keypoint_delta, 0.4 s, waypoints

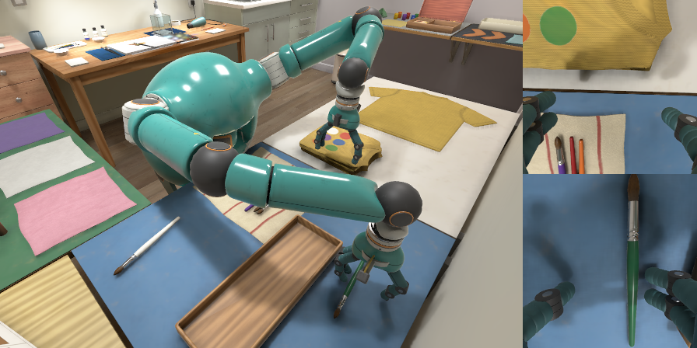R 213 556 322, 1 100 0, -82 1 58, 67, tips 0 -43 143, 12 41 143, -12 41 143. L 223 485 709, -1 100 0, 71 1 -70, 104, tips 0 60 145, 12 -60 147, -12 -61 147. Base. Camera 576, -1 63 78, 100 1 0

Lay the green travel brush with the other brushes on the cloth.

R501511499490500508512500491t500506492i500492488m500492488 L500500500482499517517499483t500491500i500519500m500518500 B500500500
